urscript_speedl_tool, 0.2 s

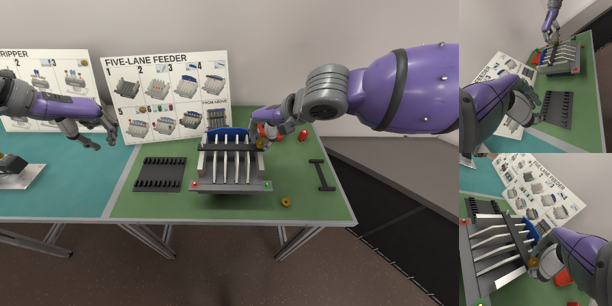R 87 356 338, 0 100 -1, -59 1 81, 18, tips 14 30 124, 24 63 125, 7 62 125, -10 41 58. L -306 306 291, 0 100 0, -77 0 -64, 16, tips 15 -32 124, 24 -62 125, 6 -62 125, -10 -41 65. Base. Head 0 50. Camera 503, 0 76 64, 100 0 0

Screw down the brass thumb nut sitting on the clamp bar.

speedl(in_tool([-0.003, 0.004, 0.000, -0.03, 0.00, 1.76]), a=5) # right
rq_move(247) # right
set_thumb([0.000, 0.000, 0.000]) # right
set_index([0.000, 0.000, 0.000]) # right
set_middle([0.000, 0.000, 0.000]) # right
set_ring([0.000, 0.004, -0.007]) # right
speedl(in_tool([0.000, 0.000, 0.000, 0.00, 0.00, 0.00]), a=5) # left
rq_move(213) # left
set_thumb([0.000, 0.000, 0.000]) # left
set_index([0.000, 0.000, 0.000]) # left
set_middle([0.000, 0.000, 0.000]) # left
set_ring([0.000, 0.000, 0.000]) # left
set_base([0.000, 0.000, 0.00])
set_head([0.00, 0.00])
